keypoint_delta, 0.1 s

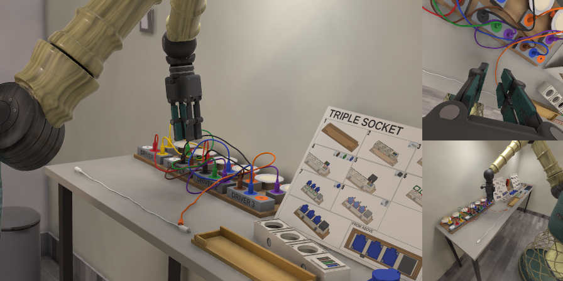R -43 405 1734, 13 99 -10, 74 -17 -65, 28. Camera 1422, 1 24 97, 100 -4 0

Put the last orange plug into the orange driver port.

R505504476484498466489496473
